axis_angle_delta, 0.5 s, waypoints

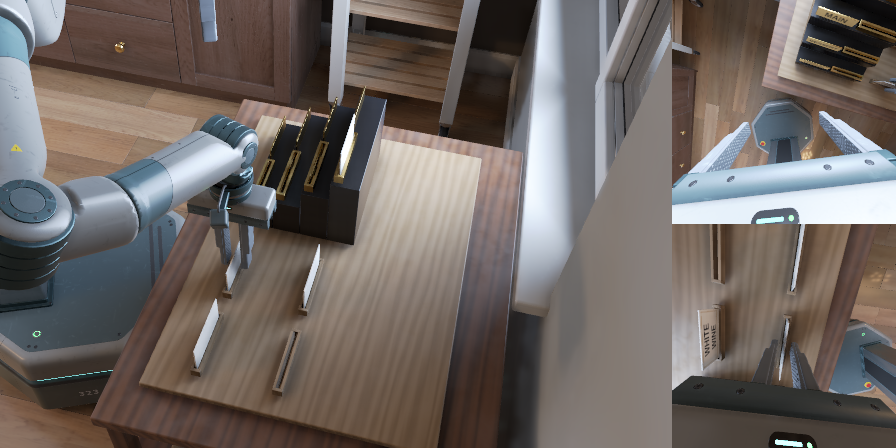R 375 -450 54, 0 0 -100, -91 41 0, 24. L 375 -65 275, 0 0 -100, 0 -100 0, 128. Camera 342 -1225 1047, 16 63 -76, 98 -19 5

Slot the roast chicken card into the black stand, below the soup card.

right position: 0.0 0.0 0.2; rotation: -0.72 0.43 0.54 0.2; gripper: 0.0
left position: 0.0 0.0 0.1; rotation: -0.72 -0.69 0.06 0.1
